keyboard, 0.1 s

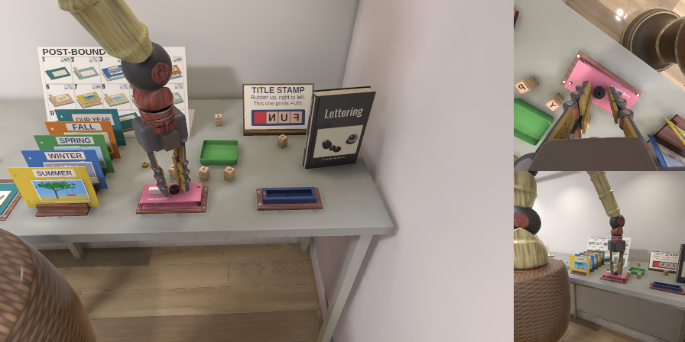R -181 511 531, 0 100 0, -79 0 -62, 30. Base. Camera 567, 1 66 75, 100 -2 0

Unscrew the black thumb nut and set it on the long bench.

> q1 x19
